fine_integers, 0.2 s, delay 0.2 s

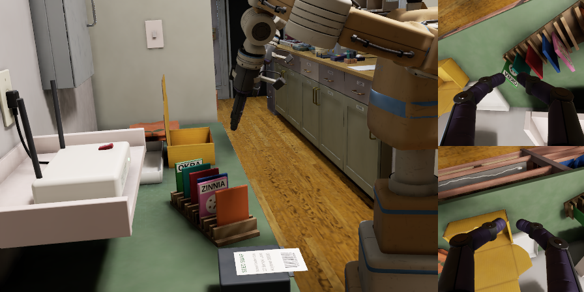R 440 -216 230, 26 22 -94, -6 98 21, 14, tips 0 -16 146, 0 15 146. L 451 186 229, 28 -25 -93, 8 97 -23, 15, tips 0 16 146, 0 -15 147. Base. Camera 292 1293 484, 17 -95 -27, -98 -16 -6
44046,-21552,23019,-433,28552,3145,1384,0,-1565,14586,0,1479,14632,45078,18600,22910,601,28292,-3509,1495,0,1610,14564,0,-1545,14651,0,0,0

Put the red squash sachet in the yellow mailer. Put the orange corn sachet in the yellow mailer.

44030,-21590,22995,-431,28549,3149,1428,0,-1658,14614,0,1514,14644,45068,18564,22900,606,28292,-3507,1515,0,1624,14570,0,-1504,14662,2848,-1702,2167
